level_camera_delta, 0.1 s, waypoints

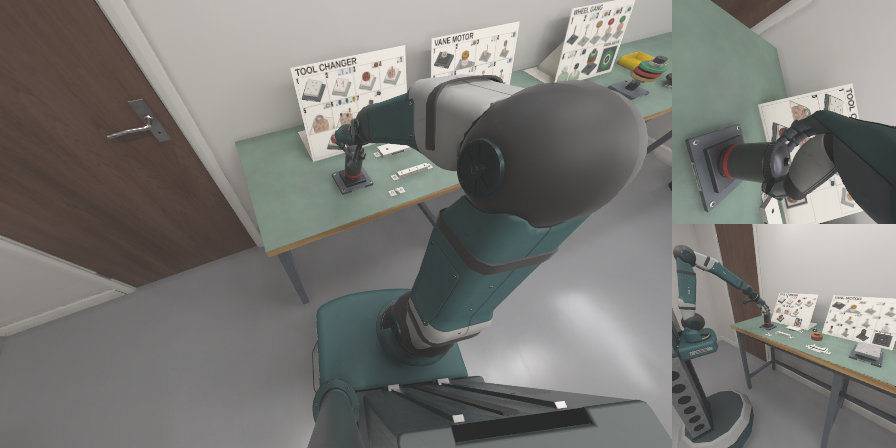R 56 490 567, 33 89 31, -69 0 72, 51, tips 14 14 124, 25 79 125, 7 80 125. Base. Camera 1483, 0 85 52, 100 0 0

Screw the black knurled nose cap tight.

R500499501486525519486t503529493i498484497m500485496 B500500500
